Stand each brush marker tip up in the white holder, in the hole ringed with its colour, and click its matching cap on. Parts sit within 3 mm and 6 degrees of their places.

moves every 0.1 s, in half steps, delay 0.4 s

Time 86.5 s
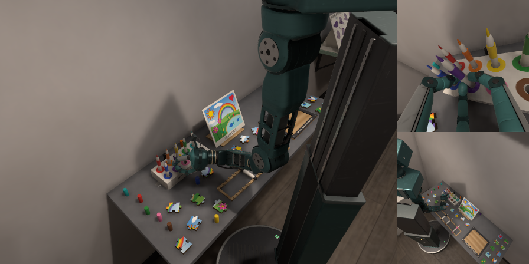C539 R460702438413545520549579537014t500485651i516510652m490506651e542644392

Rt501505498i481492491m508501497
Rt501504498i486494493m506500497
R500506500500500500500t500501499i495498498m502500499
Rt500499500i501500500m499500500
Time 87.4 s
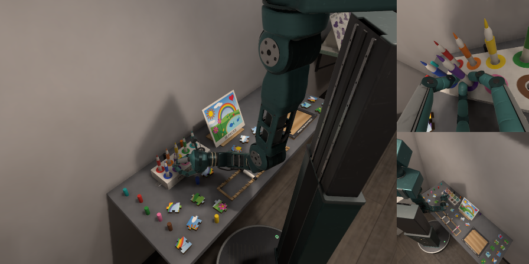C539 R460704438413546519549579536015t500485652i519511653m492505651e541644393

R508488498i503502500m490506502
R516488496
R523486494i499499500
R529484493t500499500
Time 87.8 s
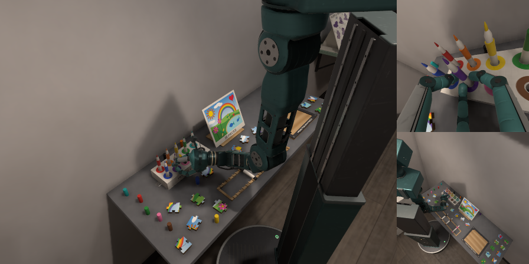C539 R460702438413546519550579537024t500480652i521512652m486508651e542644391

R531486492
R521490495
hold
hold
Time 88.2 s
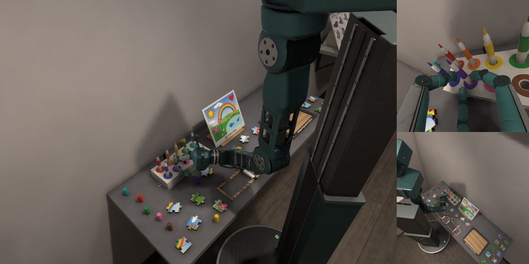C539 R464699437413546519550579537035t500475652i523513652m478513653e545644386

hold
hold
R509490502t500502500i498499500m502499500
R520482507t500503499i496498498m505497498
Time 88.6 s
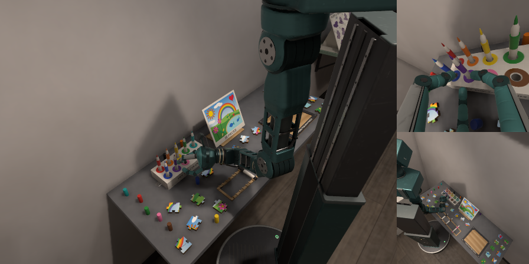C539 R468698436413546519550579537035t500475652i522513652m478513653e545643384

R545484515t500502500i498499500m502499500
R567490522
R588496531
R602502536497502497500
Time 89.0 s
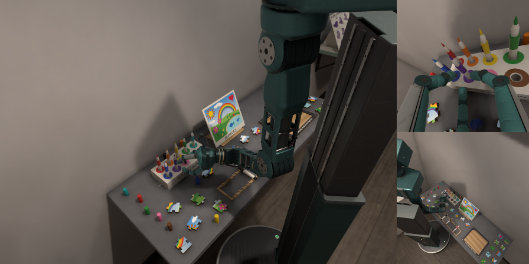C539 R469696437413546519550579537033t500475652i522512652m478512653e546643383

R608506537489506480500
R608506537481510464500
R608504537474514455500
R608504537473516451500
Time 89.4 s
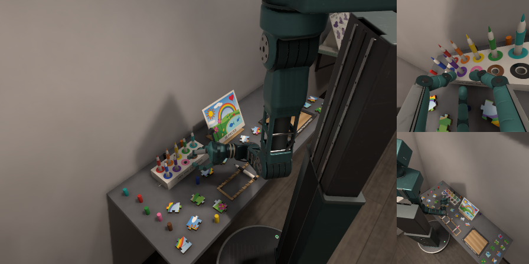C539 R484695442413546520550579537030t500477652i520512652m480512653e542643384

R609504539473516451500
R607504541474514453500
R607506541474514453500
R607506541473514451500
